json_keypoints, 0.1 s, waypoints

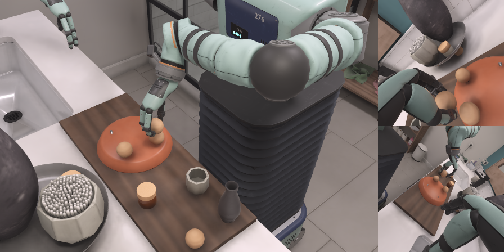R 481 -299 196, 0 0 -100, 7 100 0, 81, tips 13 -10 103, 18 89 104, 3 90 105. L 444 52 113, 0 0 -100, -92 -39 0, 31, tips 13 -17 105, 18 -60 106, 3 -61 105. Base. Camera 771 604 696, -45 -58 -68, -79 61 0
{"right": {"points": [480.7, -298.3, 316.5, 477.5, -348.8, 196.6, 484.4, -248.5, 196.3], "thumb": [12.6, -10.3, 103.3], "index": [17.8, 89.0, 104.3], "middle": [3.4, 89.6, 105.3]}, "left": {"points": [443.4, 52.3, 232.7, 420.3, 42.4, 112.6, 467.0, 62.4, 112.7], "thumb": [13.3, -17.2, 104.5], "index": [18.2, -60.1, 105.5], "middle": [3.4, -61.0, 105.2]}, "base": [0.0, 0.0, 0.000]}

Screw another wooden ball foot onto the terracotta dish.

{"right": {"points": [479.9, -297.5, 317.0, 477.9, -348.3, 197.2, 483.8, -247.8, 196.8]}, "left": {"points": [426.6, -35.8, 227.7, 411.4, -43.9, 107.6, 442.1, -27.0, 107.7], "thumb": [14.5, -32.6, 101.3], "index": [17.2, -51.1, 103.5], "middle": [3.6, -56.5, 104.1]}, "base": [0.5, -0.7, 0.001]}
